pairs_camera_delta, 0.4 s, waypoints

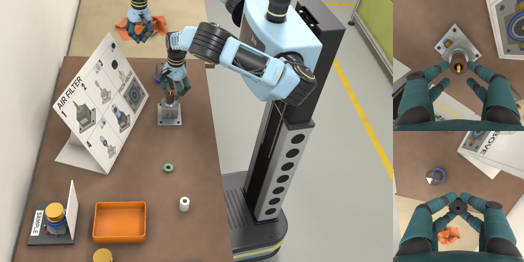R -219 -361 1586, -8 69 72, -94 19 -29, 5, tips 20 -10 128, 19 11 129, -19 9 128, -19 -11 129. L -84 -146 1529, -8 69 72, -76 -51 41, 31, tips 19 23 131, 19 -25 131, -19 -25 131, -19 24 131. Base. Camera 1109, 8 -69 -72

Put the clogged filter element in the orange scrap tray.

R: position x=+0 y=+0 z=+0 grip=-5 thumb thumb_x=-1 thumb_y=+12 thumb_z=-6 index index_x=+0 index_y=-23 index_z=-13 middle middle_x=+0 middle_y=-21 middle_z=-12 ring ring_x=+0 ring_y=+22 ring_z=-13 | L: position x=+0 y=+0 z=+0 grip=-21 thumb thumb_x=+0 thumb_y=-13 thumb_z=-4 index index_x=+0 index_y=+17 index_z=-6 middle middle_x=+0 middle_y=+17 middle_z=-5 ring ring_x=+0 ring_y=-19 ring_z=-6
